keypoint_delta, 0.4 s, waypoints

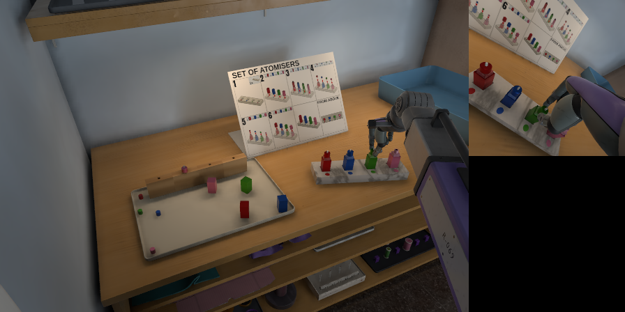R 393 574 824, 0 100 1, -3 -1 100, 1, tips 15 34 122, 16 63 122, 6 38 89, -9 32 81, -18 33 72. Base. Camera 1466, -3 57 82, 100 5 0

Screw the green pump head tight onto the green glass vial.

R500500500500500493500500507t493496500i506503500m500500499r500500499l500500500 B500500500
